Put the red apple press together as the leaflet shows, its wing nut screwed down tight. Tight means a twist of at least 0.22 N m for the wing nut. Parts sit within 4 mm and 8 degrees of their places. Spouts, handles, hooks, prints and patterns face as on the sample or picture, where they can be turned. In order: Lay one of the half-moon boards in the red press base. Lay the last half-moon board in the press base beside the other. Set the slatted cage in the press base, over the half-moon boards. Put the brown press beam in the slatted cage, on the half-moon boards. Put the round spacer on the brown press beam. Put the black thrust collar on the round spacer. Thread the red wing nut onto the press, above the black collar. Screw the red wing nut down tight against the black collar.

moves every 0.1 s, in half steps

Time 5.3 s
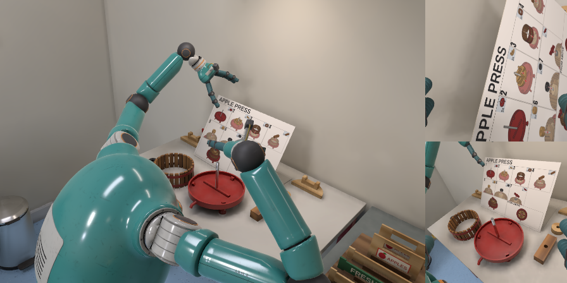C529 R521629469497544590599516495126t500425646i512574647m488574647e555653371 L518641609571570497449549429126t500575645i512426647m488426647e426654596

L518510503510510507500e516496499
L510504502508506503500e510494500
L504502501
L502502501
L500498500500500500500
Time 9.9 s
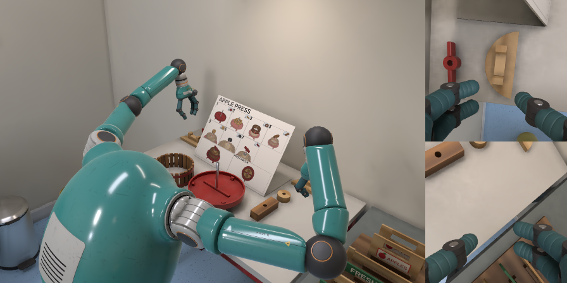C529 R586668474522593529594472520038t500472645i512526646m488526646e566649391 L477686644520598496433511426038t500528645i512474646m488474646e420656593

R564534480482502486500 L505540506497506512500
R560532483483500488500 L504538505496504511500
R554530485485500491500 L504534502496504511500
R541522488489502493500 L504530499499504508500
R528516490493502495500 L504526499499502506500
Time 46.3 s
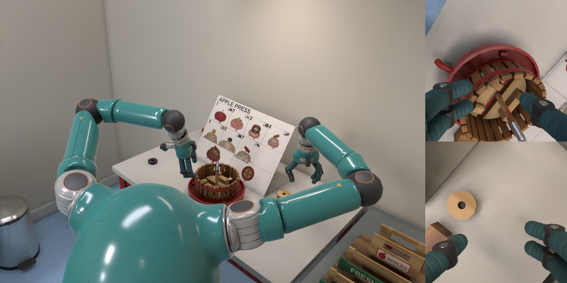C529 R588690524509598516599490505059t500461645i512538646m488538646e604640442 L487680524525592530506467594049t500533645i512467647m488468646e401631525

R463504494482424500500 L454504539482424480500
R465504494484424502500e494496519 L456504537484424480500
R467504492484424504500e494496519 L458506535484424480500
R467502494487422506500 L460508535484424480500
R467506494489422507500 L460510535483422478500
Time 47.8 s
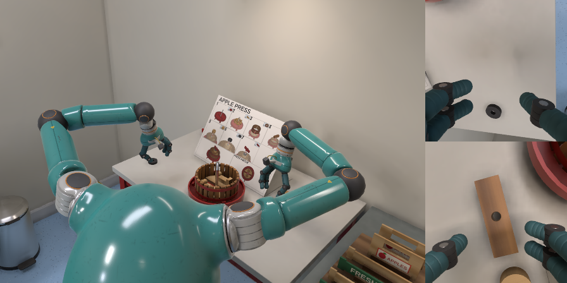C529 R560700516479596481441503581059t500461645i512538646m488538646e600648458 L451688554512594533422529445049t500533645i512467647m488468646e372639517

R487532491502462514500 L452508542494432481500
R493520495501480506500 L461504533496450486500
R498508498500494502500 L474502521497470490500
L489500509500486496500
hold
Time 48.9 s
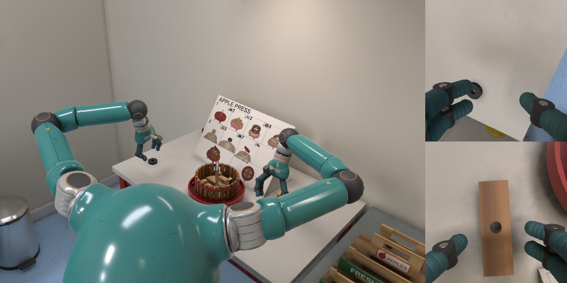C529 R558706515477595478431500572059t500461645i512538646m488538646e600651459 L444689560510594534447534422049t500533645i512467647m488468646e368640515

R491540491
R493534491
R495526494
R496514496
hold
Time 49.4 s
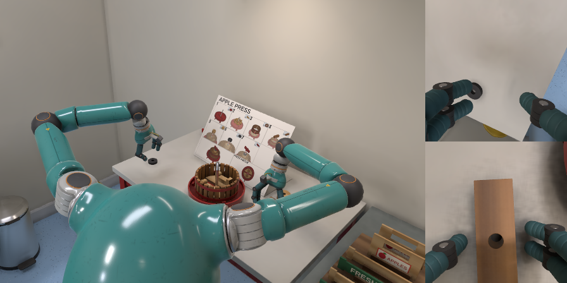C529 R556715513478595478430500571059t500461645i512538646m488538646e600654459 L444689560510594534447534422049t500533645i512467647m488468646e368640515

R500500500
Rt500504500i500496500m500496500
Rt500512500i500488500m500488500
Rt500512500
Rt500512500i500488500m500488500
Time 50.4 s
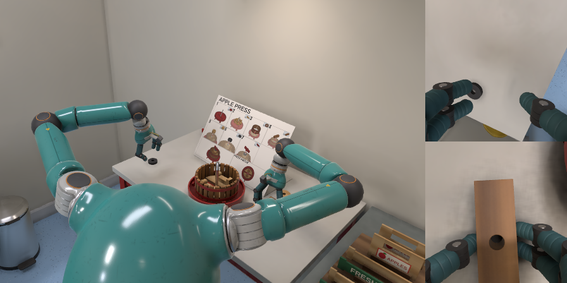C529 R556715513478595478430500571032t500476644i512525646m488525646e601654459 L444689560510594534447534422049t500533645i512467647m488468646e368640515

Rt500521492i500482494m500482494
Ri500482495m500482495
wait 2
R500478500500490500500
R498454500500478500500
R496436502500454500500
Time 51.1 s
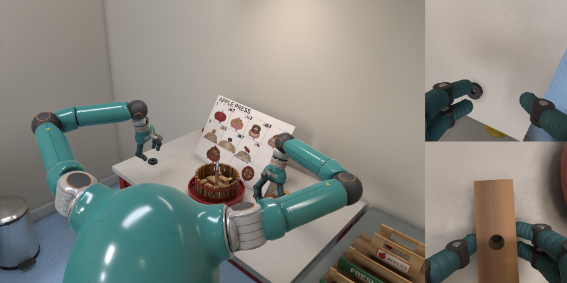C529 R556709513480595475422500562032t500476644i512525646m488525646e600653460 L444689560510594534447534422049t500533645i512467647m488468646e368640515

R494430503500432500500e478478539
R490432503500422500500e476476539
R486436502500420500500e472464539
R484442504500420500500e470442534
R480444504500420500500e467430526 Le500500502
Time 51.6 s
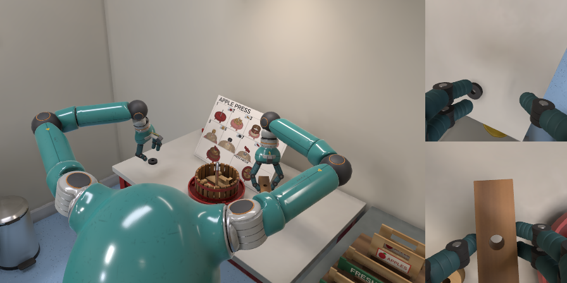C529 R553692514502595468400500494032t500476644i512525646m488525646e593644469 L444689560510594534447534422049t500533645i512467647m488468646e368640515

R476448503500420500500e464428520 Le500502500
R472452503500420500500e463426514 Le500494500
R468458504500420500500e463438514
R462456506502420500500e463442512
R458470507500420500500e467460514
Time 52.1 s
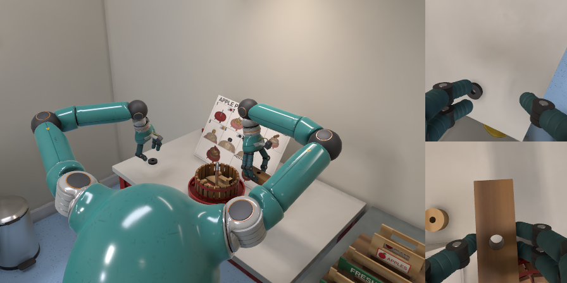C529 R545680515523595478431500427032t500476644i512525646m488525646e584626473 L444689560510594534447534422049t500533645i512467647m488468646e368640515

R455472507500420500500e467462512
R451478508500420500500e471464507
R449482508500420500500e473472509
R447484508500420500500
R447486508500420502500
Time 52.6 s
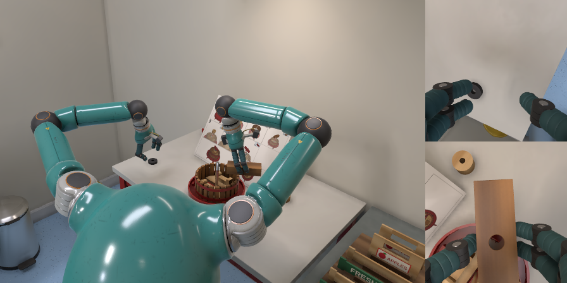C529 R532674518532595500500500400032t500476644i512525646m488525646e576618477 L444689560510594534447534422049t500533645i512467647m488468646e368639515

R445488508500420502500
R443486509500422500500e483492510
R443480509500424500500e481488508
R445474508500430502500e485490506
R458476507500448502500
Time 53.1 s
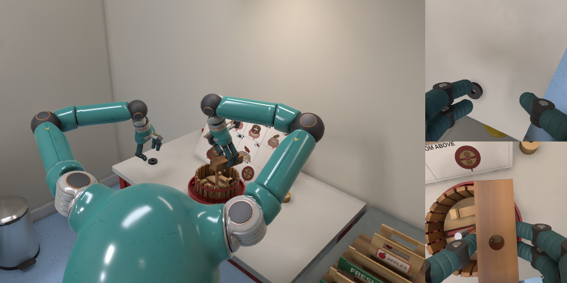C529 R516669521524595520564500423032t500476644i512525646m488525646e571616479 L444689560510594534447534422049t500533645i512467647m488468646e368640515

R474480505502468500500
R488488503502486500500
hold
hold
hold
R496504515498498498500
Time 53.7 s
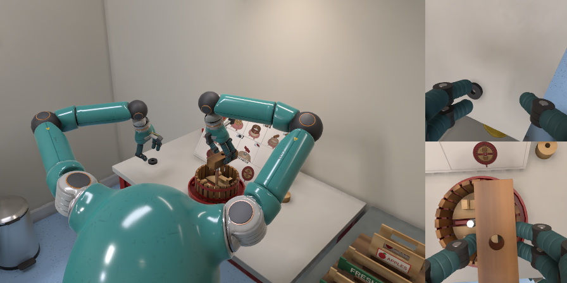C529 R514667521522595523571500430032t500476644i512525646m488525646e570616480 L444689560510594534447534422049t500533645i512467647m488468646e368640515

R487508530
R482512540498498496500
R484512540
R489516527498500498500
R494520515
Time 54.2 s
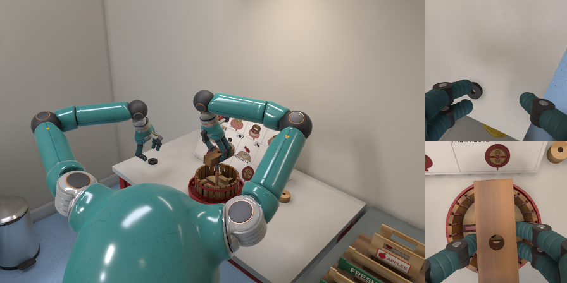C529 R511671530524595521572497431032t500476644i512525646m488525646e564618486 L444689560510594534447534422049t500533645i512467647m488468646e368640515

R497518506
R498514502
R500512500
R500510500
R500506500
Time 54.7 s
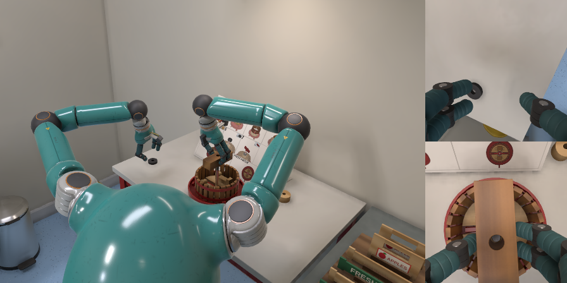C529 R510674531524595521572497431032t500476644i512525646m488525646e564620487 L444689560510594534447534422049t500533645i512467647m488468646e368640515

hold
hold
hold
R500514500
R500532500e500508504
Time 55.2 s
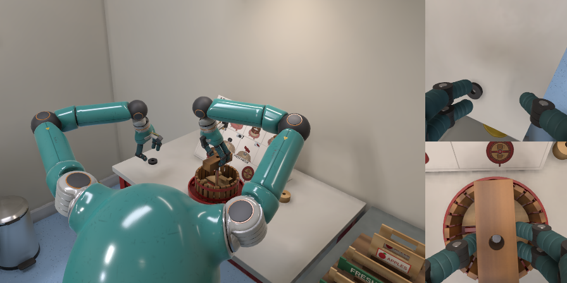C529 R510677531524595521572497431032t500476644i512525646m488525646e564621488 L444689560510594534447534422049t500533645i512467647m488468646e368640515

R500546500e501512506
R500552498
R502554498
R500552500
R500546500
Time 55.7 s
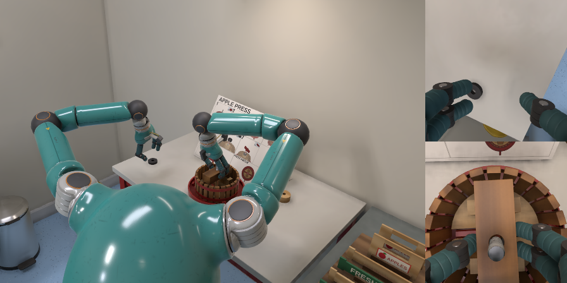C529 R510691531524595521572497431032t500476644i512525646m488525646e565626490 L444689560510594534447534422049t500533645i512467647m488468646e368640515

R500538500
R500526500
R500518500
R500510500
hold
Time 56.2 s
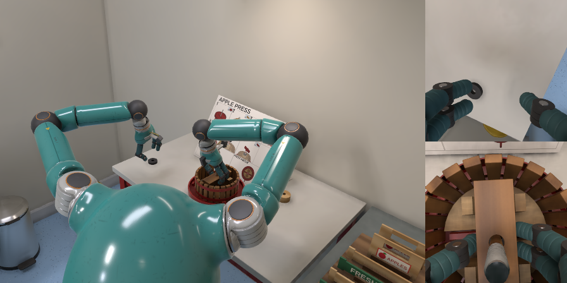C529 R510696531524595521572497431033t500475645i512525646m488525646e565630491 L444689560510594534447534422049t500533645i512467647m488468646e368640515

hold
Rt500516495i500486496m500486496
Rt500505499i500495499m500495499
Rt500499500i500501500m500501500
Rt500498500i500502500m500502500
R500502500500500498500t500497500i500503500m500503500
Rt500496500i500504500m500504500
Rt500494500i500506500m500506500
hold
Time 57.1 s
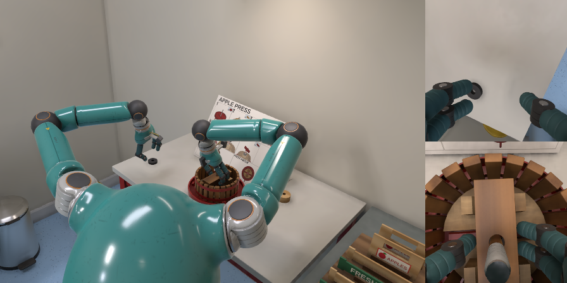C529 R510697531525595521572496431043t500470645i512530646m488530646e564630492 L444689560510594534447534422049t500533645i512467647m488468646e368640515

Ri500503500
hold
hold
hold
R496482496t500499500
R489460491t500495500i500505500m500504500
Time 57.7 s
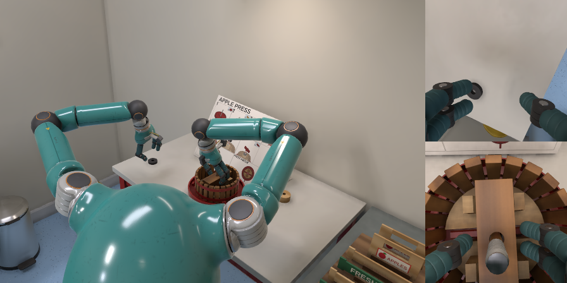C529 R510694530524595521572497431049t500466645i512533646m488533646e564629491 L444689560510594534447534422049t500533645i512467647m488468646e368640515

R486438485t500490500i500510500m500510500e494462487
R488422481e492454483
R500406480t500494501e501452474
R516402478
R540412479
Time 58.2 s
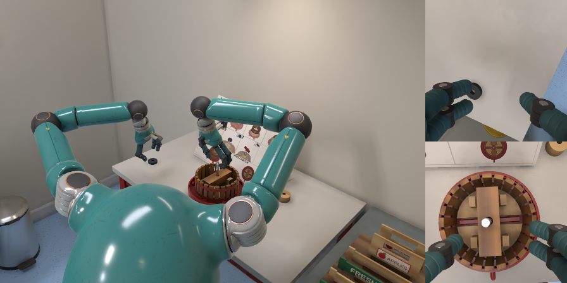C529 R510671525525595521572497431069t500457646i512542646m488542646e564618486 L444689560510594534447534422049t500533645i512467647m488468646e368640515

R558428481502506502500
R565454487509532509500
R559474491514558517500e545492455
R554488496516572520500e539494457
R548496499518574520500
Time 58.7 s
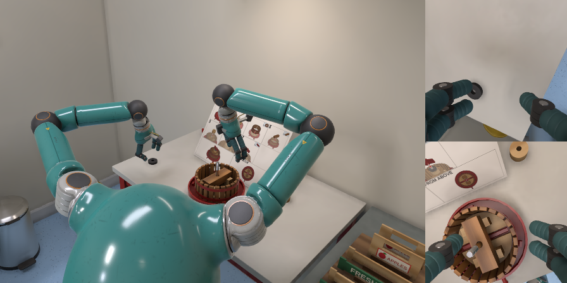C529 R526662522522595522535513407069t500457646i512542646m488542646e576615473 L444689560510594534447534422049t500533645i512467647m488468646e368640515

R546502499518574520500
R544504499516574520500
R542506499516576520500
R540508499516574520500e526504467
R538510500517574522500e524504467
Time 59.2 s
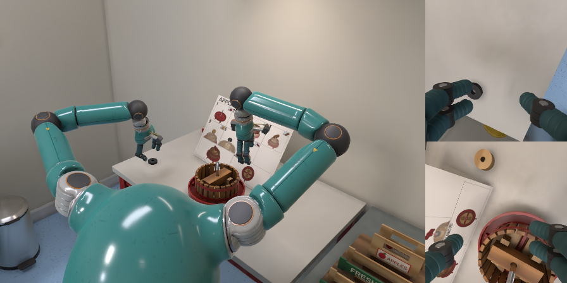C529 R537663522519595523465528411069t500457646i512542646m488542646e585617465 L444689560510594534447534422049t500533645i512467647m488468646e368640515

R536510500517576522500e525510471
R536512500515574522500e521510473
R534512500513574523500
R532512500513574523500
R532516500513576523500
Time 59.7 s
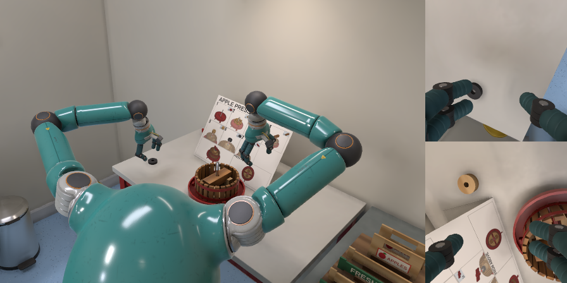C529 R547667522515596524411524460069t500457646i512542646m488542646e591620457 L444689560510594534447534422049t500533645i512467647m488468646e368640515

R532516500513576523500
R532516502513576523500e515508476
R530516503511574523500e513506476
R530518501511574523500e513510476
R530520501511574523500e512510479
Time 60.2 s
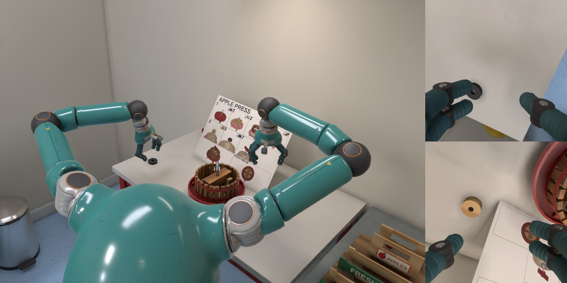C529 R554671522512596525403506523069t500457646i512542646m488542646e595623451 L444689560510594534447534422049t500533645i512467647m488468646e368640515

R528518503511576523500
R528518503509576525500
R528522503509576525500
R528522503509576523500
R527524503509574523500
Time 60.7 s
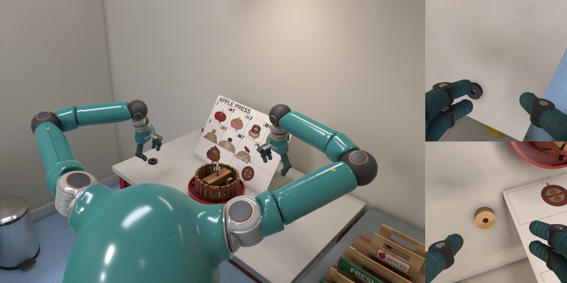C529 R563677523509596526449482584069t500457646i512542646m488542646e598626446 L444689560510594534447534422049t500533645i512467647m488468646e368640515

R524524501507574525500
R525524503507576525500
R527526503507576525500
R527528505507576525500e506506483
R525528505505576526500e505504487
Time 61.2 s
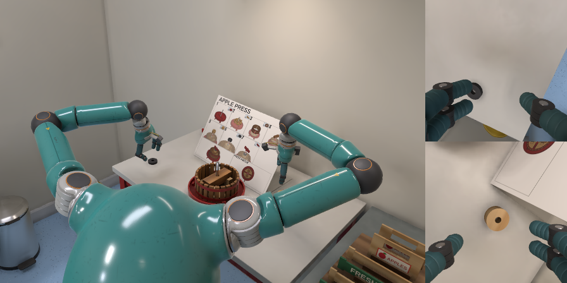C529 R569684524505596528521472594069t500457646i512542646m488542646e601630442 L444689560510594534447534422049t500533645i512467647m488468646e368640515

R523530505505574526500e505508489
R523534505503574526500e505510491
R521534506503574526500e503506494
R519536508503576526500e504506496
R519540508503576526500
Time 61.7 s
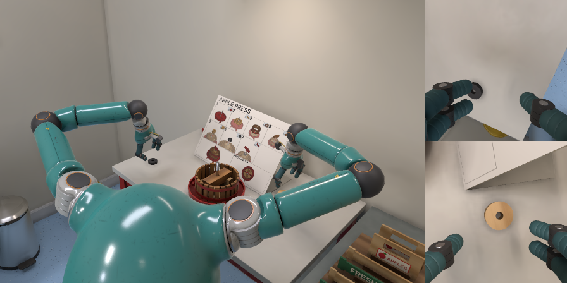C529 R575694526501596528582483555069t500457646i512542646m488542646e602631440 L444689560510594534447534422049t500533645i512467647m488468646e368640515

R515544510503574526500
R513544511503572526500
R507544511500560522500
R503538512500542516500
R501522508501522508500
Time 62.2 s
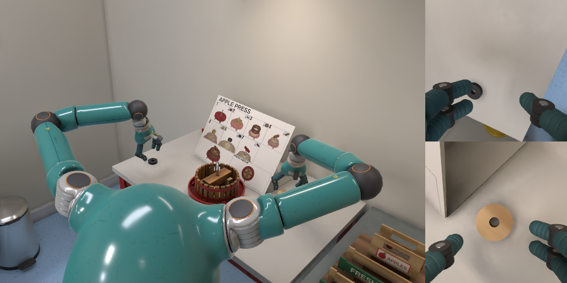C529 R577705529498596529600500505069t500457646i512542646m488542646e602634442 L444689560510594534447534422049t500533645i512467647m488468646e368640515

R500508502500508502500
hold
hold
R497516506
R495532511
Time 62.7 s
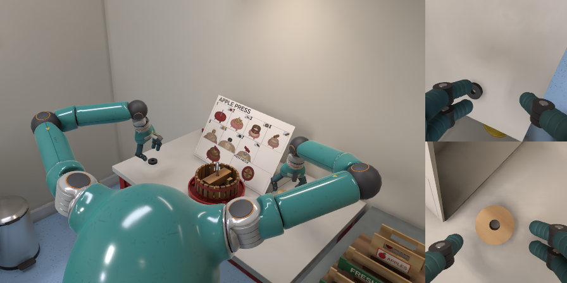C529 R577707530499596529600500503069t500457646i512542646m488542646e602635443 L444689560510594534447534422049t500533645i512467647m488468646e368640515

R495540513500500498500
R499540512
R499534510
R499526508
R500512504
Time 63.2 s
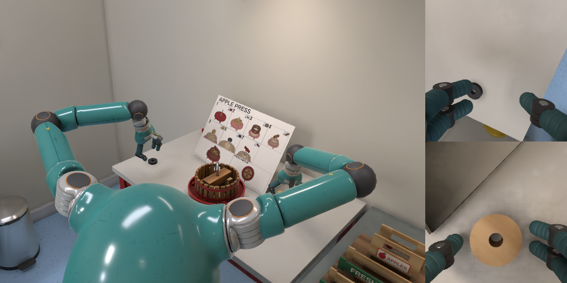C529 R576716533499596529600500503069t500457646i512542646m488542646e601637449 L444689560510594534447534422049t500533645i512467647m488468646e368640515

R500504502
hold
Rt500504499i500496500m500496500
Rt500512499i500488500m500488500
Rt500512500i500488500m500488500
Rt500512500i500488500m500488500
Rt500502500i500498500m500498500
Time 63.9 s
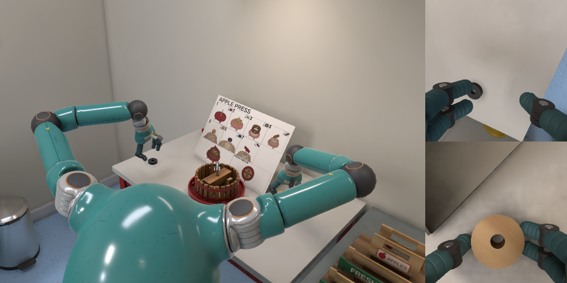C529 R576716533499596529600500503046t500468645i512531647m488531646e601638449 L444689560510594534447534422049t500533645i512467647m488468646e368640515

Rt500510498i500493499m500493499
Rt500519495i500486497m500487497
Rt500524492i500482495m500482495
Ri500482495
Rt500523492i500481495m500479495
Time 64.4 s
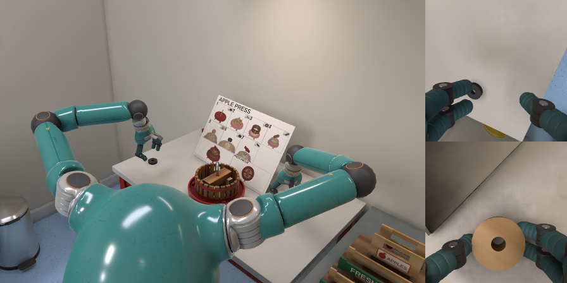C529 R577716533499596529600500503041t500472645i512529646m488530646e601638449 L444689560510594534447534422049t500533645i512467647m488468646e368640515

Rt500522493
Rm500480495
Ri500482495
R500496500
R500482500t500521493i500483496m500481495
R498462496500498500500e499486490
R488440487500496500500e500478480
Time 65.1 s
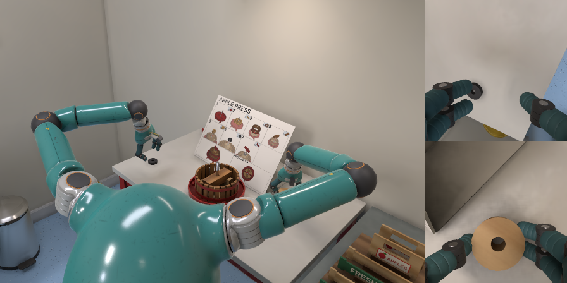C529 R576712532499596529600500504041t500471645i512529646m488530646e601636448 L444689560510594534447534422049t500533645i512467647m488468646e368640515

R477422478500494500500m500482495
R467416472500494500500t500520494i500484496
R456420467498492500500
R448422466498490500500
R442424468500490500500
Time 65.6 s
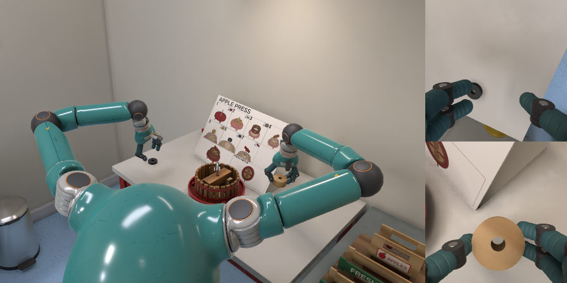C529 R567691525497596529599499510041t500471645i512529646m488530646e601631441 L444689560510594534447534422049t500533645i512467647m488468646e368639515

R433428473500490500500
R427434478500490500500
R422440485498490500500e481468526
R414446490498490502500e476464535
R409454498500490502500e471466546
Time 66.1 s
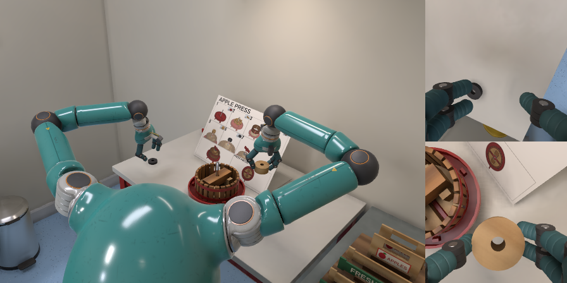C529 R549675520495596529598499519041t500471645i512529646m488530646e597624446 L444689560510594534447534422049t500533645i512467647m488468646e368640515

R406464505500490500500e464466554
R403474513500490500500e455466563
R404484519500492500500e451468566
R411494518500494502500e450474560
R421504513500494502500
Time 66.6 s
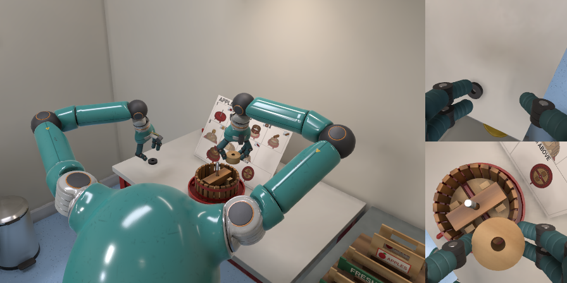C529 R523667522493596528596499527041t500471645i512529646m488530646e585615462 L444688560510594534447534422049t500533645i512467647m488468646e368639515

R445508508500496500500
R466504504
R484504500
R496502498500498502500
hold
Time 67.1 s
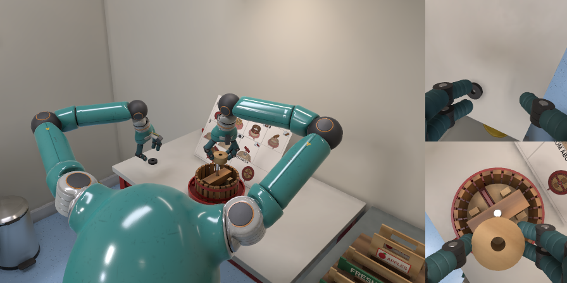C529 R512669524492596528596499529041t500471645i512529646m488530646e580614468 L444689560510594534447534422049t500533645i512467647m488468646e368640515

hold
R496506519500500498500
R490512535
R488518538498500498500
R493522529
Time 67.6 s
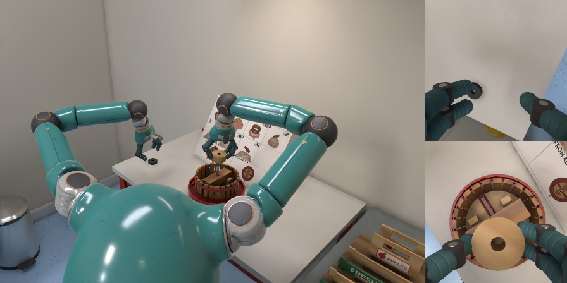C529 R511671529493596527596499530041t500471645i512529646m488530646e577615472 L444689560510594534447534422049t500533645i512467647m488468646e368640515

R496520515
R498518504
R500516500
R500514500
R500508500
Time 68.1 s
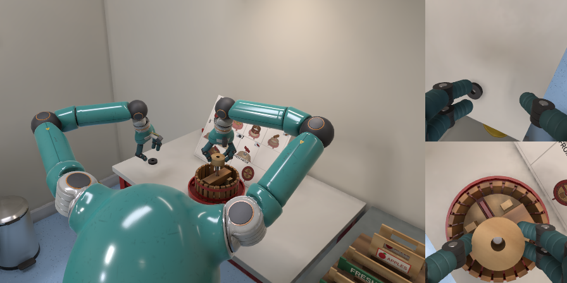C529 R510676531493596527596499530041t500471645i512529646m488530646e577617474 L444689560510594534447534422049t500533645i512467647m488468646e368640515

hold
hold
R500514500
R500530500e498504504
R500542500
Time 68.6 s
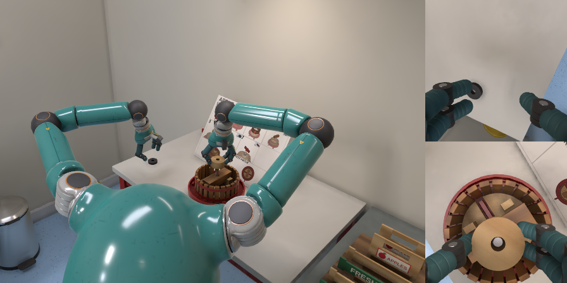C529 R510679531493596527596499530041t500471645i512529646m488530646e577617475 L444689560510594534447534422049t500533645i512467647m488468646e368640515

R500544500
R502540500
R500530500
R500522500
R500516500t500515496i500488497m500486497
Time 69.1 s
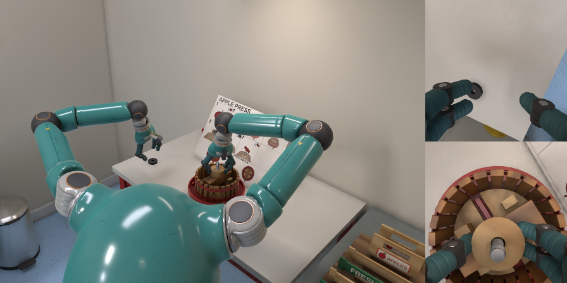C529 R510689531493596527596499530041t500471645i512529646m488530646e577621477 L444689560510594534447534422049t500533645i512467647m488468646e368640515

Rt500505499i500496499m500495499
Rt500499500i500501500m500501500
Rt500498500i500502500m500502500
Rt500497500i500503500m500503500
Rt500496500i500504500m500504500
Rt500492500i500507500m500507500
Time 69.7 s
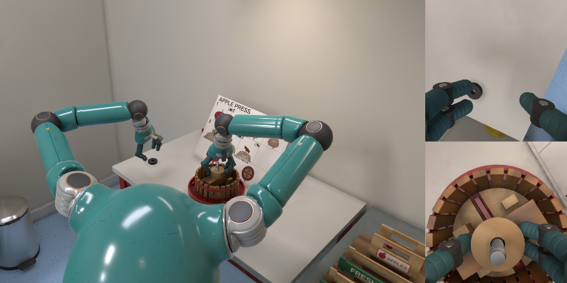C529 R510690531493596527596499530048t500467645i512532646m488533647e578621477 L444689560510594534447534422049t500533645i512467647m488468646e368640515

Rt500494500m500505500
R500500500
hold
Rt500499500
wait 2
Lt500502501i500498501m500497501
Lt500512504i500488503m500487503
Lt500527504i500476503m500473503
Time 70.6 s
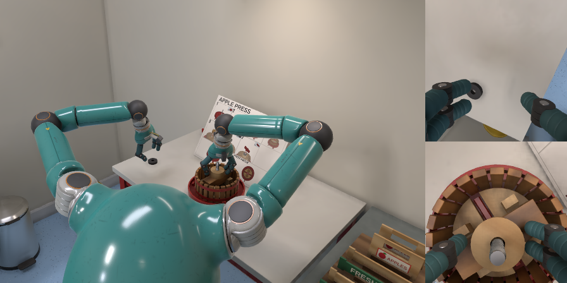C529 R510690531493596527596499530060t500461645i512537646m488538646e578621477 L444689560510594534447534422056t500537647i512464648m488464648e368640515

Lt500533501i500465500m500469501
Lt500530497i500474498m500471498
Lt500517496i500481496m500482496
Lt500509497m500491497
hold
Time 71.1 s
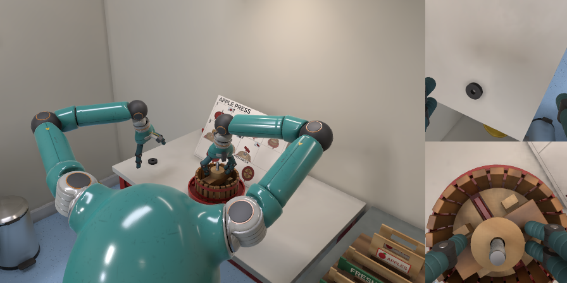C529 R510690531493596527596499530060t500461645i512537646m488538646e578621477 L444689560510594534447534422126t500574646i512428647m488428647e368640515

Lt500502499
R500490498 L500502502498498498500m500499500
R501472492 L499504508498496498500
R508454485500500498500 L497506512498492498500t500491500i500509500m500509500
R516440478500502496500 L498510516496488498500t500488500i500512500m500513500
